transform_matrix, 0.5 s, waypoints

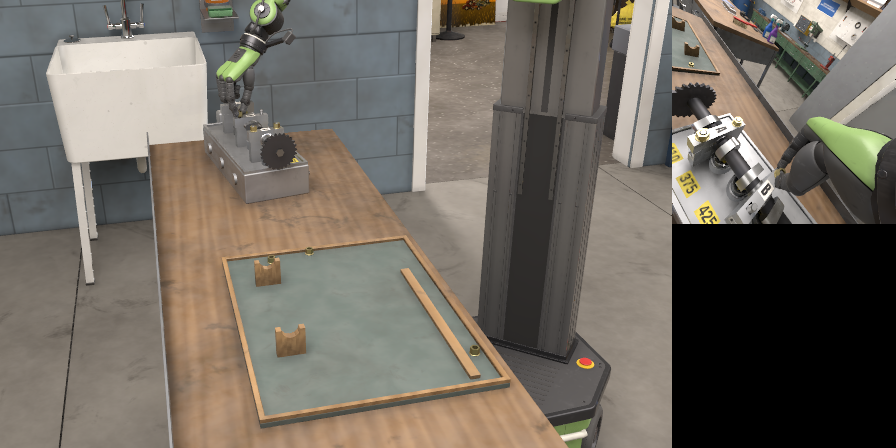R 421 -582 1019, 1 0 -100, 95 -31 1, 1, tips 13 36 125, 17 59 126, 7 44 70, -11 42 62. Base. Camera 1857 467 1562, -79 -44 -43, -48 88 -1
matrix: 0.313 0.950 0.009 0.421 0.950 -0.313 0.002 -0.582 0.005 0.008 -1.000 1.019; gripper: 0.001; thumb: 0.013 0.036 0.125; index: 0.017 0.059 0.126; middle: 0.007 0.044 0.070; ring: -0.011 0.042 0.062
base: 0.000 0.000 0.000

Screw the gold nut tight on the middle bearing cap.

matrix: 0.314 0.949 0.007 0.420 0.949 -0.314 0.003 -0.582 0.005 0.006 -1.000 1.019; gripper: 0.007; thumb: 0.013 0.031 0.124; index: 0.018 0.064 0.126
